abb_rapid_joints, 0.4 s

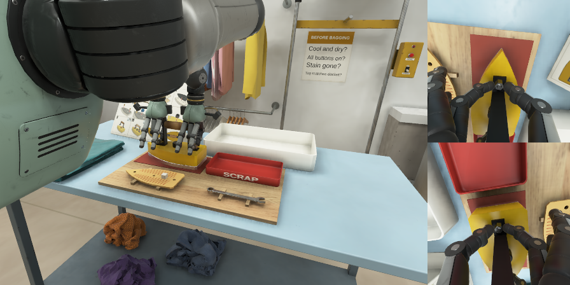R joints 103 11 -119 72 -69 20 -23, 619 -92 95, -1 0 -100, -100 9 1, 14, tips 0 -17 144, 23 86 141, 0 14 147, -23 89 140. L joints 104 6 -121 70 -66 23 -25, 621 54 94, 0 -1 -100, 100 0 0, 14, tips 0 17 145, 23 -88 140, 0 -14 146, -23 -88 140. Torso joints 707. Base. Camera -168 -405 417, 89 28 -35, 31 -95 3
T_ROB_R: MoveAbsJ [103.4,11.3,-118.7,72.2,-69.1,20.4,-23.3], vmax, fine, tool0;
T_ROB_R: g_MoveTo 13.8;
T_ROB_R: Set_thumb [0.0,-17.1,144.5];
T_ROB_R: Set_index [23.0,85.6,140.8];
T_ROB_R: Set_middle [0.0,14.5,146.8];
T_ROB_R: Set_ring [-23.0,89.5,139.7];
T_ROB_L: MoveAbsJ [104.1,6.2,-120.8,69.9,-66.2,22.8,-25.2], vmax, fine, tool0;
T_ROB_L: g_MoveTo 13.6;
T_ROB_L: Set_thumb [0.0,17.2,145.1];
T_ROB_L: Set_index [23.0,-87.5,140.4];
T_ROB_L: Set_middle [0.0,-14.1,146.4];
T_ROB_L: Set_ring [-23.0,-88.1,140.5];
Set_torso [707.0];
Set_base [0.0,0.0,0.0];

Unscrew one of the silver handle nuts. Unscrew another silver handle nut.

T_ROB_R: MoveAbsJ [103.4,11.1,-118.7,72.1,-69.1,20.5,-23.4], vmax, fine, tool0;
T_ROB_R: g_MoveTo 15.3;
T_ROB_R: Set_thumb [0.0,-16.6,143.9];
T_ROB_R: Set_index [23.0,85.6,140.6];
T_ROB_R: Set_middle [0.0,14.9,145.9];
T_ROB_R: Set_ring [-23.0,89.5,140.0];
T_ROB_L: MoveAbsJ [104.1,6.5,-120.7,70.5,-65.9,22.2,-24.9], vmax, fine, tool0;
T_ROB_L: g_MoveTo 16.2;
T_ROB_L: Set_thumb [0.0,17.9,144.5];
T_ROB_L: Set_index [23.0,-92.0,137.4];
T_ROB_L: Set_middle [0.0,-16.0,146.0];
T_ROB_L: Set_ring [-23.0,-93.0,137.1];
Set_base [0.0,0.2,0.0];
